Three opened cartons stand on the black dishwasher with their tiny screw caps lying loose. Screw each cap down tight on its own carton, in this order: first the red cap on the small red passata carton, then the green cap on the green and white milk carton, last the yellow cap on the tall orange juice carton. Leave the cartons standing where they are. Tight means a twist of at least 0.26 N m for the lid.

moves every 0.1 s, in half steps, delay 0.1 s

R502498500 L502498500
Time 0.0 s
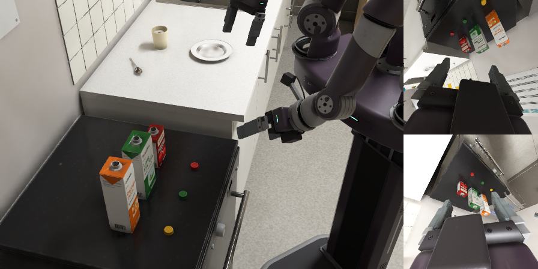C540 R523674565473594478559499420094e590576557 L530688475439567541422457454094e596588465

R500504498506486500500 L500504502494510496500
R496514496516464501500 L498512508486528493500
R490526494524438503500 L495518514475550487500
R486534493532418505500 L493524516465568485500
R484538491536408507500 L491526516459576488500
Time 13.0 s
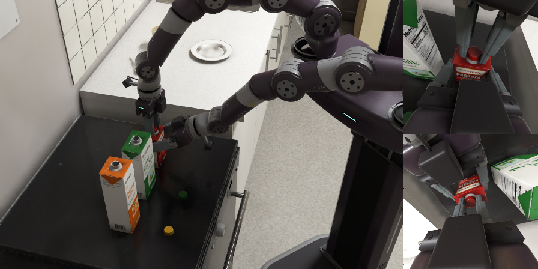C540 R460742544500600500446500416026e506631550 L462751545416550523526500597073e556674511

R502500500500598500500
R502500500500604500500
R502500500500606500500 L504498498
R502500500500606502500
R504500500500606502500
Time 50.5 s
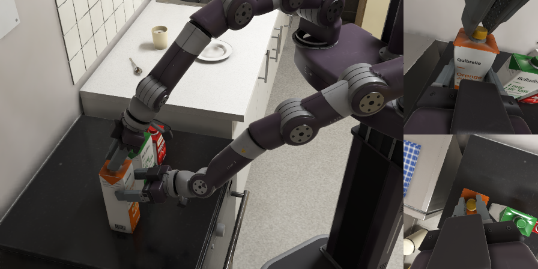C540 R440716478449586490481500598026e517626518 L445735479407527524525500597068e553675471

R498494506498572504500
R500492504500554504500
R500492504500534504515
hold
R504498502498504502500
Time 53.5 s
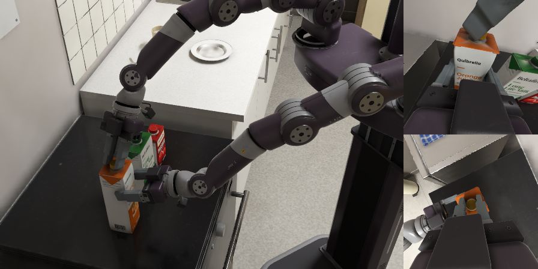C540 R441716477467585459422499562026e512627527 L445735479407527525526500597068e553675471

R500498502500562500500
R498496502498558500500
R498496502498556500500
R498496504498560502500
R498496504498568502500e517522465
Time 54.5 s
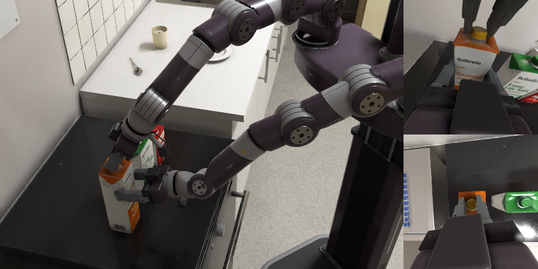C540 R440717479449585512522499598027e518636511 L445735479407527526527500596068e553676470

R502492502498516502500
hold
R502492500500504502500
R504492500500504502500
hold
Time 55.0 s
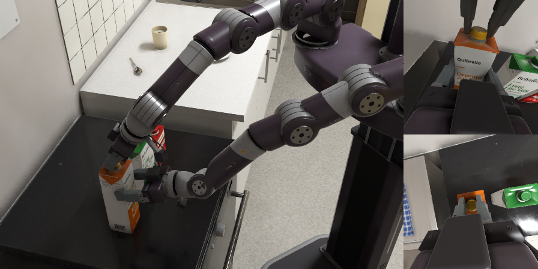C540 R440717479450585515528499596026e519638511 L445735479407527526527500596068e553676470

hold
R504498502500500500500 L504496502500500500500
hold
hold
hold
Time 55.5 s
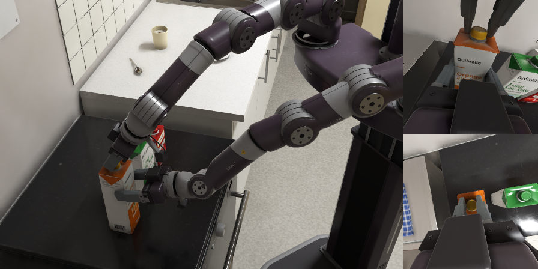C540 R440717479449585515528500596026e519638511 L445735479407527526527500596068e553676470

R504498502500500500500 L504496500
R504498502
hold
hold
hold
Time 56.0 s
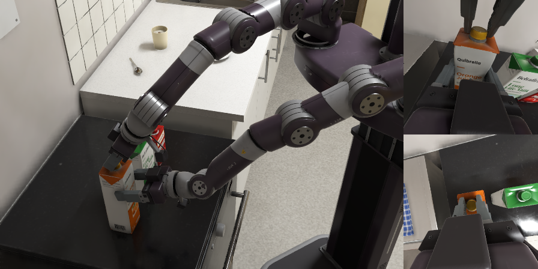C540 R440717479449585515528500596026e519638511 L445735479407527526527500596068e553676470

R504498502500500500512 L504496502500500500515
hold
hold
hold
R504488502500502500506 L516498497500500500511
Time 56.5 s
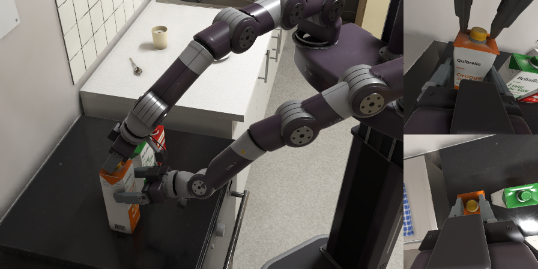C540 R440717479450585515528500596038e519638511 L444735479407527526527500596083e553676470

R502468502500504502500 L538500492500498500500
R508446504500504502509 L564498487
R520432511 L589494484
R537430521500500500509 L600490486
R553440530 L594486492
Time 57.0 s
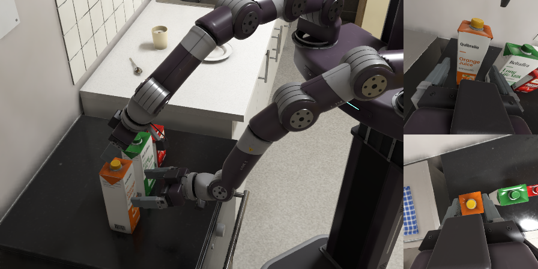C540 R443704481449585516529500596062e521623512 L462734476407527525526500597094e551658467

R559454534500500500505 L574488499
R553466532 L552492502
R543476526500500498503 L532494503
R531484519
R518488511 L504498500
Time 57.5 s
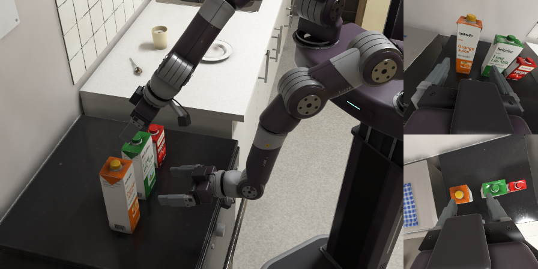C540 R454696488449585515529501596070e528608517 L474732476407527525526500597094e552652466

R510494506
R506498502
hold
hold
hold
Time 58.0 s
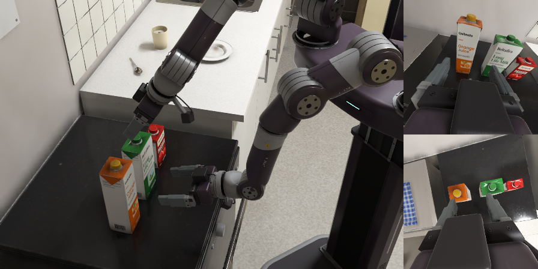C540 R456695489449585515529500596070e529605518 L474732476407527525526499597094e552652465

hold
R500498502 L502498502
hold
hold
hold
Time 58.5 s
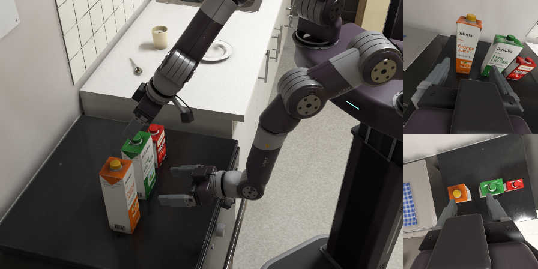C540 R455695489449585515529500596070e529605518 L474732476407527525526500597094e552652466

hold
hold
hold
hold
hold
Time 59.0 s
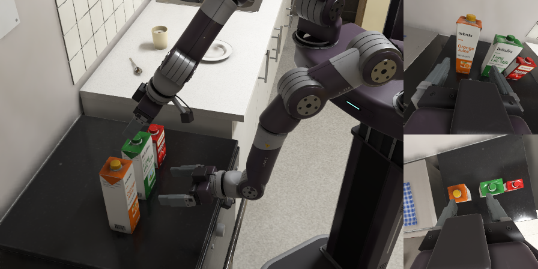C540 R456695489449585515529500596070e529605518 L474732476407527525526500597094e552652466

hold
hold
hold
hold
hold
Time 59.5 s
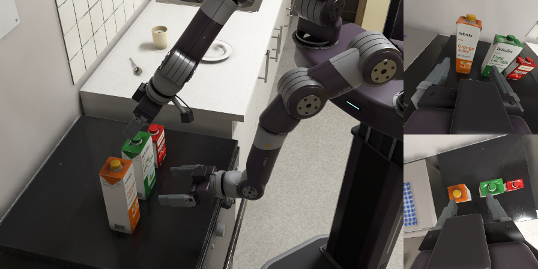C540 R456695489449585515529500596070e529605518 L474732476407527525526500597094e552652466

hold
hold
hold
hold
hold
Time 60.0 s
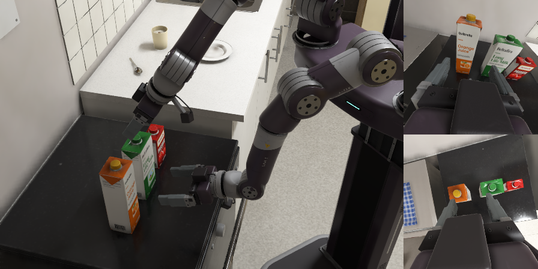C540 R456695489449585515529500596070e529605518 L474732476407527525526500597094e552652466

done
